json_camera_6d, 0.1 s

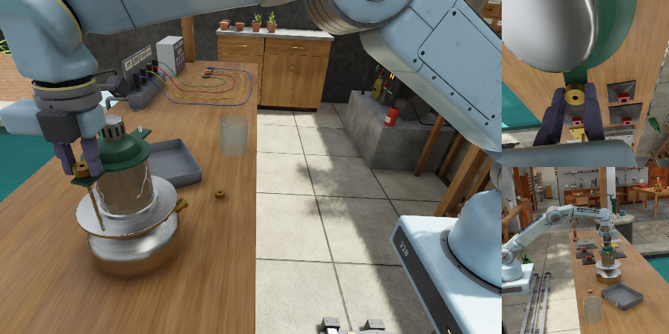R -221 -1 392, -5 83 55, 100 5 2, 23. Base. Camera 460, 5 -83 -55
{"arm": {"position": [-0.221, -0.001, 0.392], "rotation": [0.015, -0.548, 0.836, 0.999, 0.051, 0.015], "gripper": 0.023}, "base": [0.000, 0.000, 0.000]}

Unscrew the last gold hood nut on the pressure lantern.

{"arm": {"position": [-0.221, -0.002, 0.393], "rotation": [-0.046, -0.550, 0.834, 0.998, 0.018, 0.066], "gripper": 0.014}, "base": [0.000, 0.000, 0.000]}
